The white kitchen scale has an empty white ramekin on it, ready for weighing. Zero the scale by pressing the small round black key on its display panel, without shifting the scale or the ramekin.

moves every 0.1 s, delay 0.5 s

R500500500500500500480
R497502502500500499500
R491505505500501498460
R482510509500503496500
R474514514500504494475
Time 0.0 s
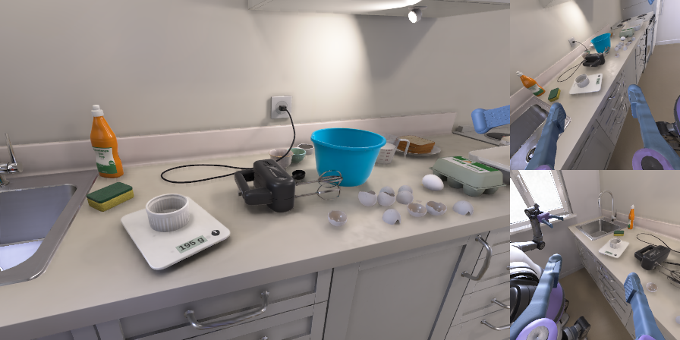C522 R564513324406530516527537589100e629568281 L424528285552533579582508443100e376580208

R467518518500504492500
R462521520499505491474
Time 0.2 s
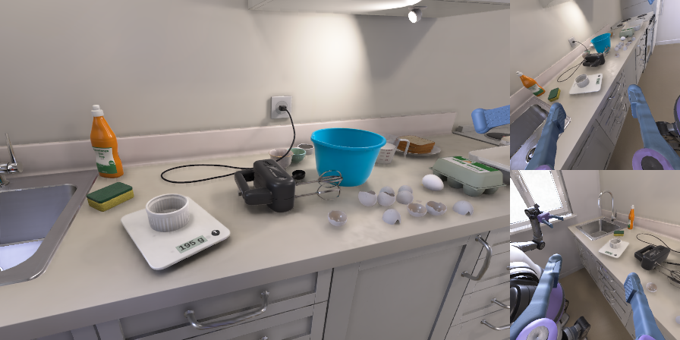C522 R564513324406531516527537589090e629568281 L424528285552533579582509443100e376580208

R461522520499506491500e501483516
R461523521500506491474e500481520
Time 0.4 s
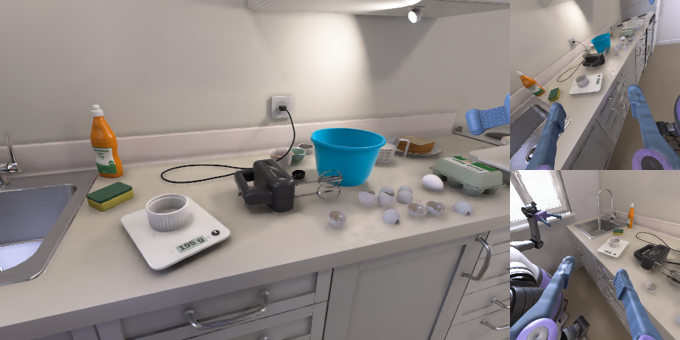C522 R560516326407533518530536588060e629567281 L424528285552533579582509443100e376580208

R461523521500506491500e498478525
R461523521500506491500
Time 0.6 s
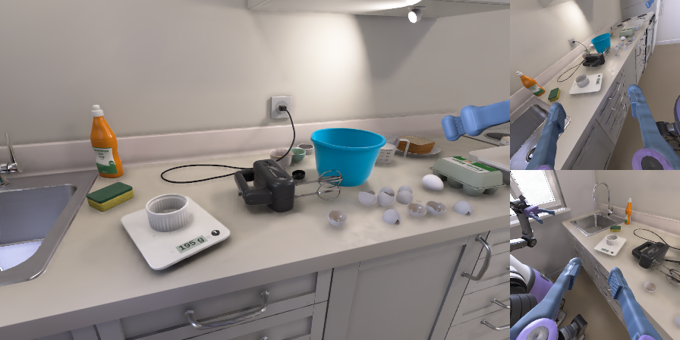C522 R552520330410539520535534587040e630564282 L424528285552533579582509443100e376580208

R461523521500506491500
R462524521500506491500
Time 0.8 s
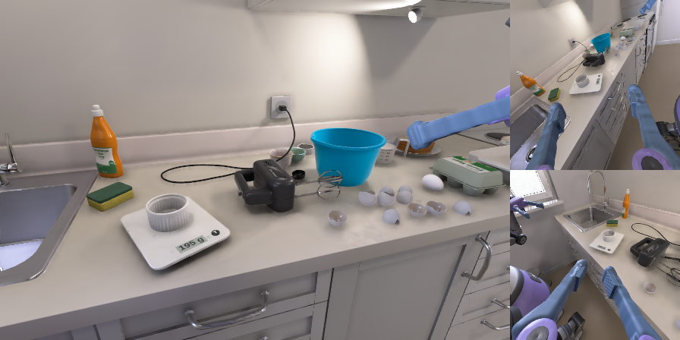C522 R543525334414546524541532585020e630560286 L424528285552533579582509443100e376580208

R462525522500506491500
R462525522500506491500
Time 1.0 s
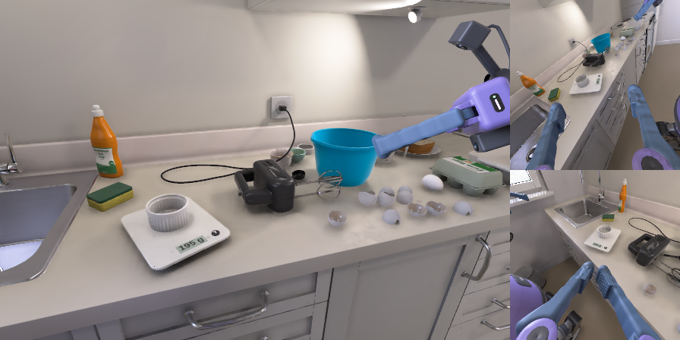C522 R535530339419552527547529584000e630555291 L424528285552533579582509443100e376580208

R462525521500506491500
R463526521500506491500
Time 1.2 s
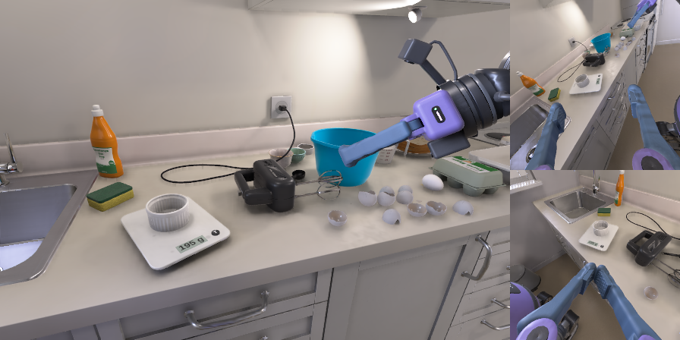C522 R526535343424558530552526581000e628549299 L424528285552533579582509443100e376580208

R464528521500506491500
R465528522500507491500
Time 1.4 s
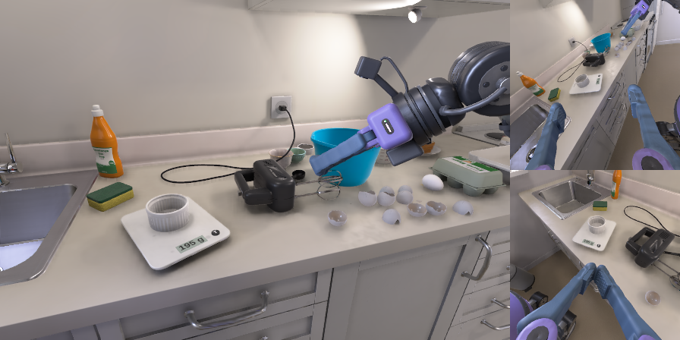C522 R517541348430563533557522579000e623545309 L424528285552533579582509443100e376580208

R465529521500506491500e454502536
R466531521500506491500e454503531
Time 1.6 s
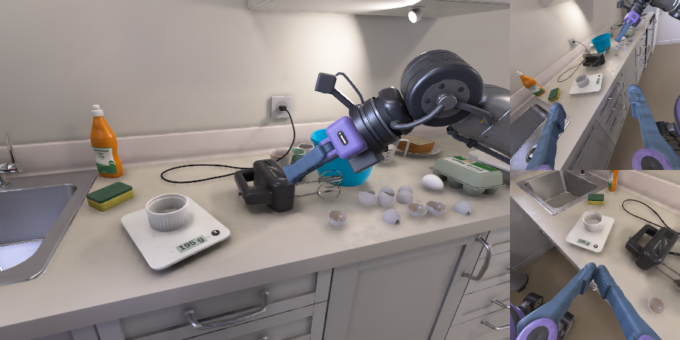C522 R509546352436568536562518577000e616543321 L424528285552533579582509443100e376580208

R469531520501505492500e459505525
R472532519500504493500e464507519
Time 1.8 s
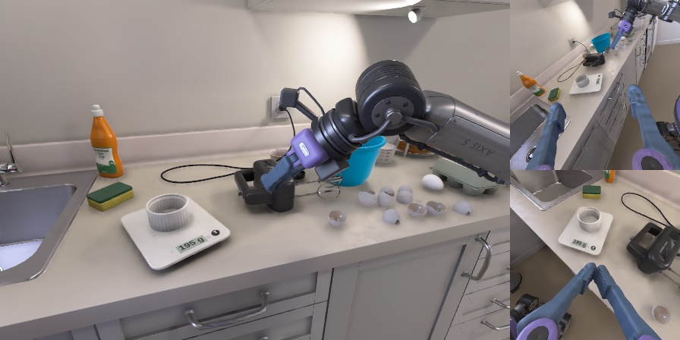C522 R500552357442572538566514574000e607543331 L424528285551533579582509443100e376580208

R478530516500504495500
R483528513501503497500
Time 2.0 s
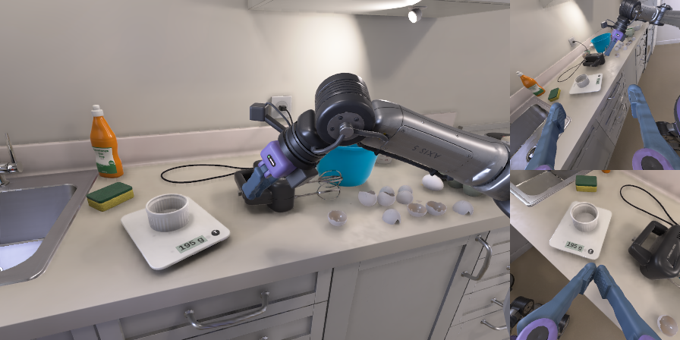C522 R493559361449576540570509571000e596544340 L424528285552533579582509443100e376580208

R489523509
R494515506
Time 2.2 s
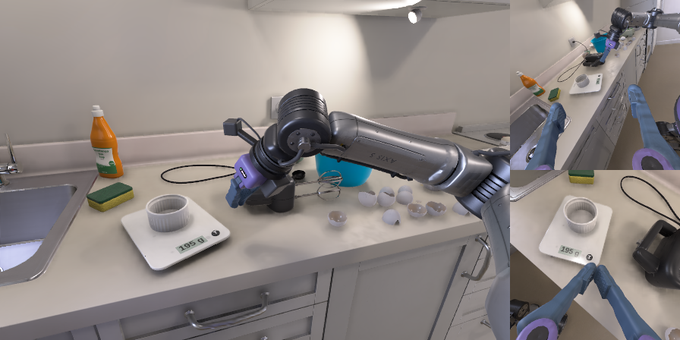C522 R485566365455579542573504569000e587545345 L424528285552533579582509443100e376580208

R498508503500500500500
hold
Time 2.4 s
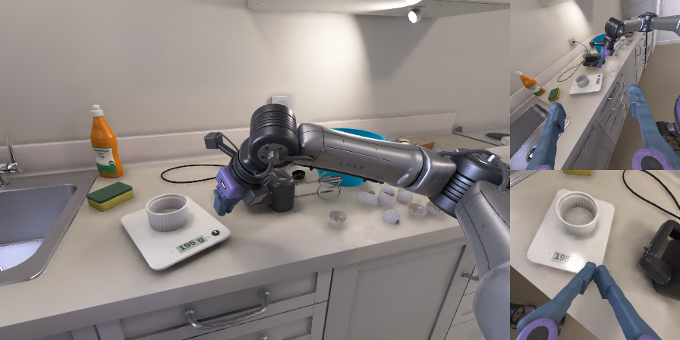C522 R480573369460581543574501567000e580547348 L424528285552533579582509443100e376580208

hold
hold
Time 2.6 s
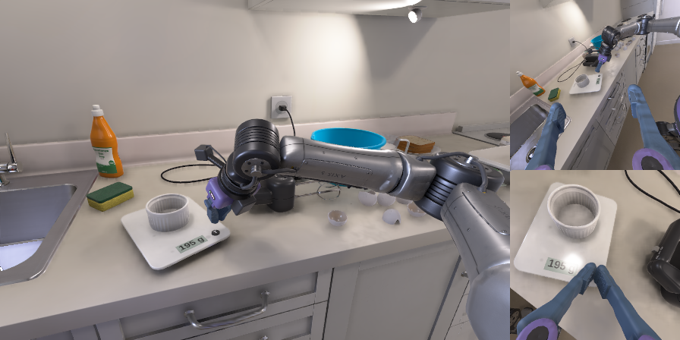C522 R477578371461581544575500566000e577549349 L424528285552533579582509443100e376580208

R500501500
R499502499
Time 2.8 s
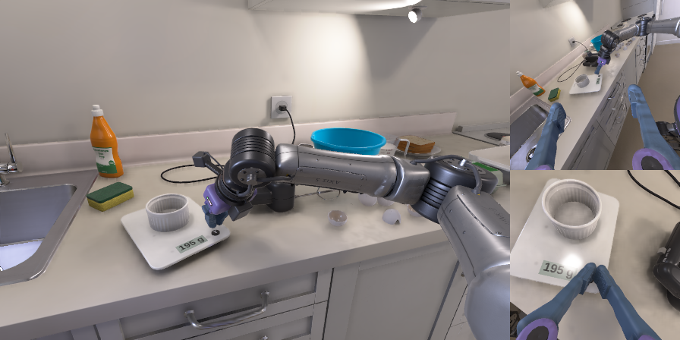C522 R477580372461581544575500566000e577549349 L424528285552533579582509443100e376580208

R498504498
R498504498
R499504498
R500504499
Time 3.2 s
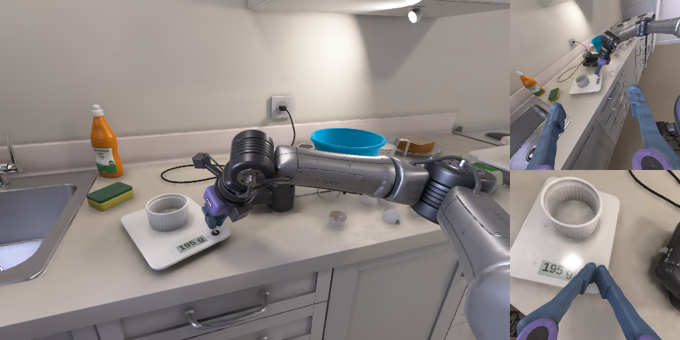C522 R477580372461581544575500566000e577550349 L424528285552533579582509443100e376580208

R500505500
R500505500
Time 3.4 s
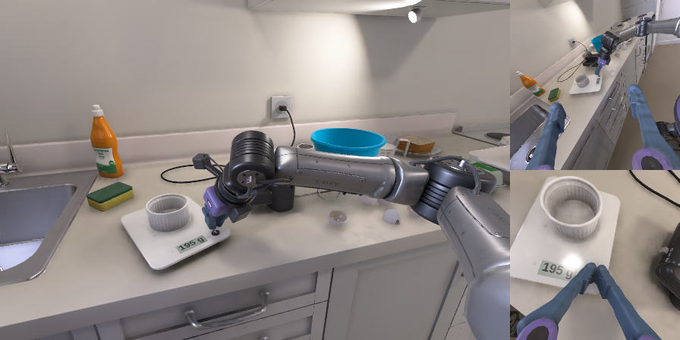C522 R476581371461581544575500566000e577550349 L424528285552533579582509443100e376580208

R500504500
R500504500
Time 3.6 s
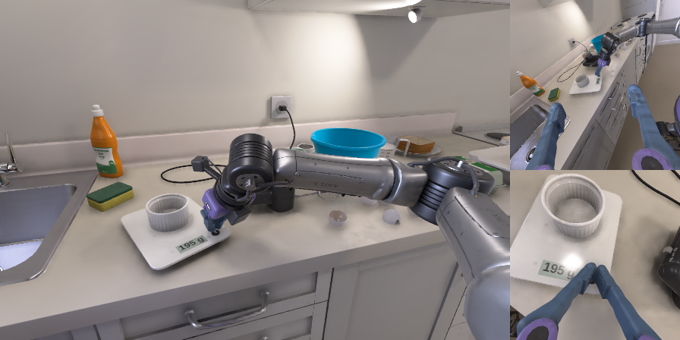C522 R476582371461581544575500566000e577550349 L424528285552533579582509443100e376580208

R500505500
R500500500
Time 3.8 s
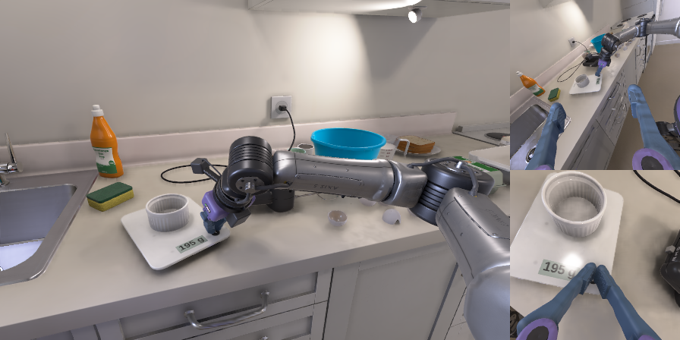C522 R476583371461581544575500566000e577551349 L424528285552533579582509443100e376580208

hold
hold
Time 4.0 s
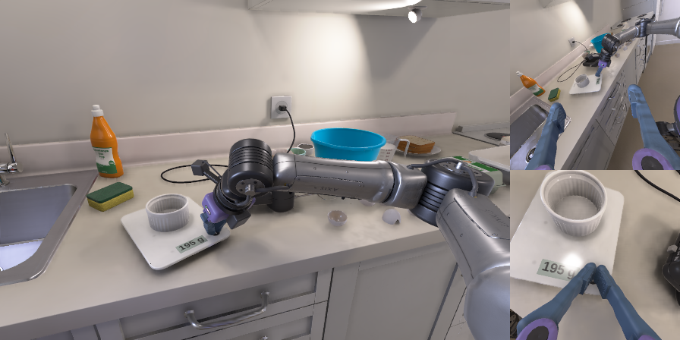C522 R476584371461581544575500566000e577551349 L424528285552533579582509443100e376580208

hold
hold
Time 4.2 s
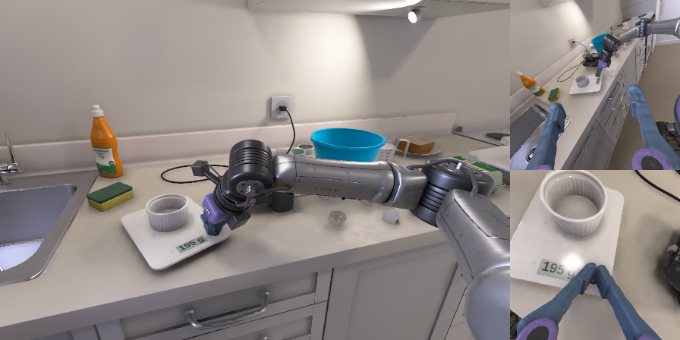C522 R476584371461581545575500566000e577551349 L424528285552533579582509443100e376580208

hold
R500495500
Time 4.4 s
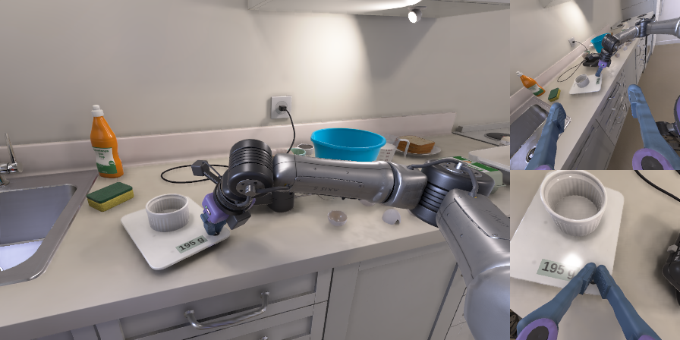C522 R476583371461581544575500566000e577551349 L424528285552533579582509443100e376580208

R501488499
R503480497
R505473494500500500540
R509469489500500500540
